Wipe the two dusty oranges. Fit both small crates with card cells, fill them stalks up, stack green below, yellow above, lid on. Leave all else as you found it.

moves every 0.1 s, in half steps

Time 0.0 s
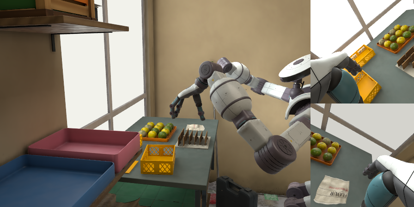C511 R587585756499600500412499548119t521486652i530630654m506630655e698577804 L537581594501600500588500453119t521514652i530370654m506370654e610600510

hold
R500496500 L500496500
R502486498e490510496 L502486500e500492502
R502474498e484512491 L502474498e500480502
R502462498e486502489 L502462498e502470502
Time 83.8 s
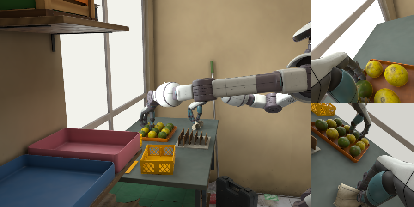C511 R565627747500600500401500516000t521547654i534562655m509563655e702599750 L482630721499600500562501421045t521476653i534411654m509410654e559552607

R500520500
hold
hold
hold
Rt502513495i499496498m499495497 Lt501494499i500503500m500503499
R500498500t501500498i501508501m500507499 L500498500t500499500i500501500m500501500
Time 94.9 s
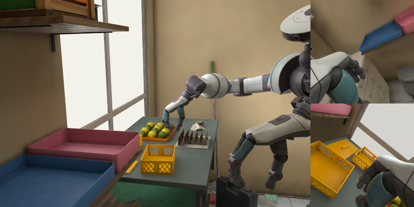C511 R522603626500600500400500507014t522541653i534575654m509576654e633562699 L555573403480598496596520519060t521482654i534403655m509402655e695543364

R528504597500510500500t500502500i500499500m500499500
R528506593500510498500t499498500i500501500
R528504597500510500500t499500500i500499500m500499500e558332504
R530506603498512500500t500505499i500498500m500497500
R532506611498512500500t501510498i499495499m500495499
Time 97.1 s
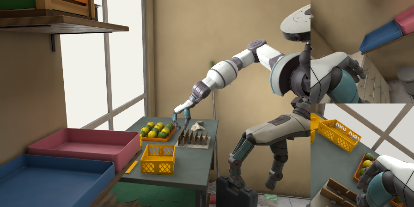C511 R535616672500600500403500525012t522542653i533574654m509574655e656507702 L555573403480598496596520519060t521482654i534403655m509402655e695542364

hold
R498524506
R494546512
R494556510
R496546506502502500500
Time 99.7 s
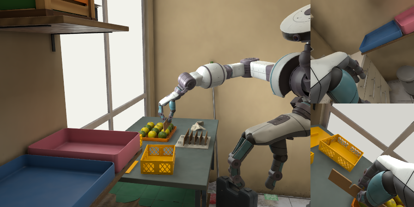C511 R512602664500600500401500517000t522548653i533568654m509566655e644537704 L555573403480598496596520519060t521482654i534403655m509402655e695542364

R435498470500494500500e435644478
R425498465502494500500
R412498459502492502500
R402498452502492502500
R396496450502492500500
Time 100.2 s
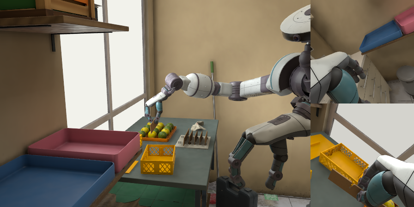C511 R492601654500600499401500511000t522548653i533568654m509566655e622571694 L555573403480598496596520519060t521482654i534403655m509402655e695543364

R394496448502492500500
R394496448500492502500
R394498448500492502500
R396498452502492502500e403512430
R404508454502492502500
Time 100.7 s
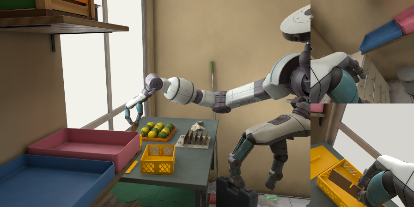C511 R467601642501600499400501504000t522548653i533568654m509566655e594581675 L555573403480598496596520519060t521482654i534403655m509402655e695542364

R421526465502494504500
R447546476500496504500
R472550491
R492538500500500502500
R500520502
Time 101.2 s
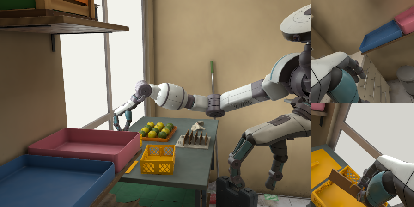C511 R452609635500600500400500500000t522548653i533568654m509566655e585585666 L555573403480598496596520519060t521482654i534403655m509402655e695542364

hold
hold
hold
R500498512500492508500
R497498520497486514500
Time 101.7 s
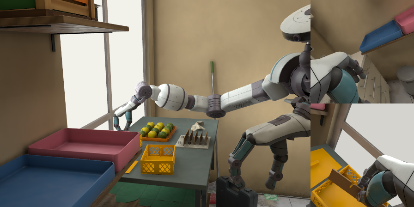C511 R452610635498600500400498498000t522548653i533568654m509566655e586585667 L555573403480598496596520519060t521482654i534403655m509402655e695542364

R499502518498488512500
R500510506
R500514498498504502500t500510497m499496499
R498514498500512500500
R500510498500520500500
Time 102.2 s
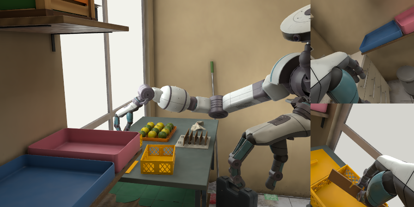C511 R452612638493600498400493495000t522548653i533568654m509566655e589587668 L555573403480598496596520519060t521482654i534403655m509402655e695542364

R500508500500526500500
R500508500500528500500
R500508500500524500500
R500508498500514500500
R500506500
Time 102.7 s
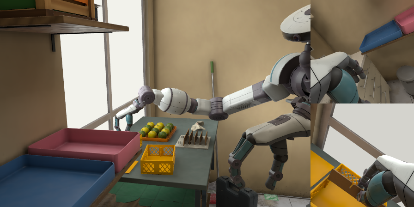C511 R452614637493600499402493516000t522548653i533568654m509566655e589589667 L555573403480598496596520519060t521482654i534403655m509402655e695542364

R500506500
R498504502502500500500
R500504500
hold
hold
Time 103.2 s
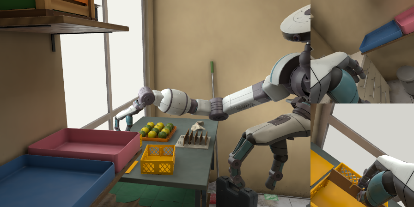C511 R452615637493600500402493517000t522548653i533568654m509566655e589590666 L555573403480598496596520519060t521482654i534403655m509402655e695542364

R502500500
hold
R500502500
R498502502
R498504502
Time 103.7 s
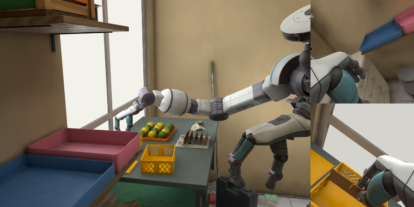C511 R452616637493600500402493517000t522548653i533568654m509566655e589590666 L555573403480598496596520519060t521482654i534403655m509402655e695542364

R498506500
R500508498
hold
R502502500
hold
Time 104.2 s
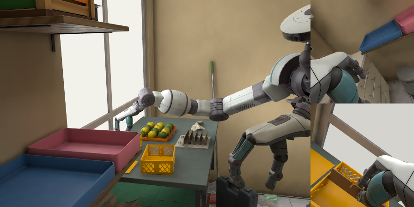C511 R452617637493600500402493517000t522548653i533568654m509566655e589590666 L555573403480598496596520519060t521482654i534403655m509402655e695542364

hold
R500512498502500500500e500498502
R500524498504502498500
R500532498
R498532498
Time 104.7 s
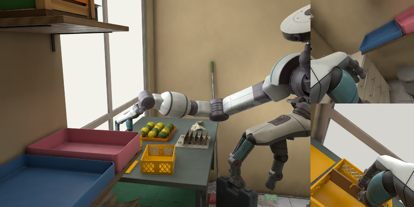C511 R452622637494600502402493517000t522548653i533568654m509566655e589591666 L555573403480598496596520519060t521482654i534403655m509402655e695542364

R500530500
R500526500
R500520500
R500512500
R500506500
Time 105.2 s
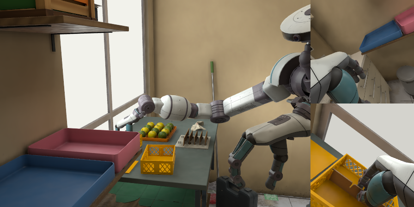C511 R452627637494600502402493517000t522548653i533568654m509566655e590593665 L555573403480598496596520519060t521482654i534403655m509402655e695542364

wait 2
Rt500507498i500497499m500497498
R500502500t500502499i500499499m500499499
Rt500499500i500501500m500501500
R500500500
R500496500t500499500i500501500m500501500
R500488500i500501500m500501500
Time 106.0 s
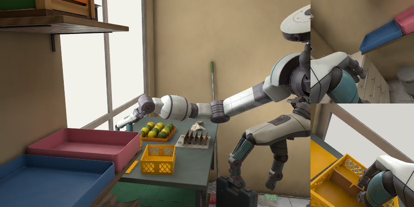C511 R452627637494600502402493517002t522546654i533570654m509568655e590593665 L555573403480598496596520519060t521482654i534403655m509402655e695542364

R500466500t500497500i500503500m500503500
R500442500t500495500i500506500m500507500
R506418502
R518408507i500502500m500504499e497464522
R545420518500502498500e523466539
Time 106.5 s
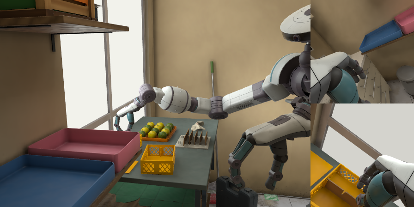C511 R453611638493600502402493517013t521541654i533575654m509574655e589588668 L555573403480598496596520519060t521482654i534403655m509402655e695543364

R575446531e552474556
R595476538498502498500e576480565
R600494542498504496500e589478569
R603500540
R605502540498502496500
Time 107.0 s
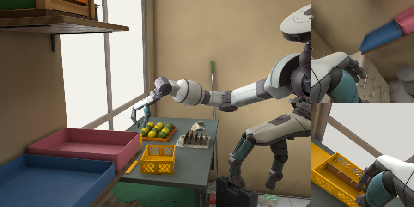C511 R478604648494600502402494520013t521541653i533575654m509575654e607581684 L555573403480598496596520519060t521482654i534403655m509402655e695543364

R605502540498502496500
R604502542
R601502540498502496500
R597502538496504496500
R585502531
